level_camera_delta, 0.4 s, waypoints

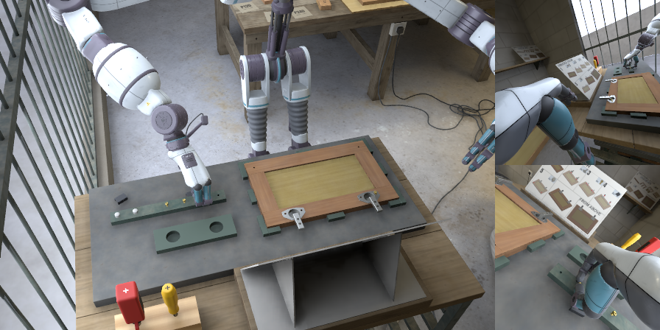R -136 1029 847, 4 100 -9, 43 -10 -90, 0, tips 24 44 133, 27 69 135, 9 54 90. L 626 888 891, -42 91 -7, 59 33 74, 119, tips 21 14 152, 30 -130 154, 6 -130 154. Base. Camera 1078, 0 72 69, 100 0 0

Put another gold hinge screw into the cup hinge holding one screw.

R500497500500500500501t500502500i500499500m500500499 L500500500i500500500 B500500500
